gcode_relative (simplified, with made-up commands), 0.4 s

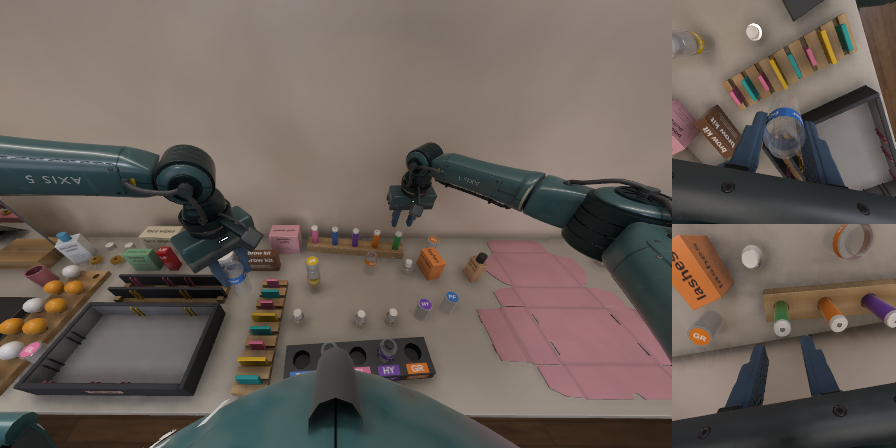R 606 -192 978, 15 1 -99, -5 100 1, 33. L 373 192 1053, 1 1 -100, -75 66 0, 34. Base. Head 0 41. Camera 114 0 1404, 75 0 -66, 0 -100 0

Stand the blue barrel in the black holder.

T1 G91 G1 X2.8 Y-0.5 Z-7.1 A-0.3 B0.0 C0.7 S33.2
T2 G91 G1 X-56.7 Y-72.6 Z-5.6 A0.0 B0.0 C0.0 S31.4
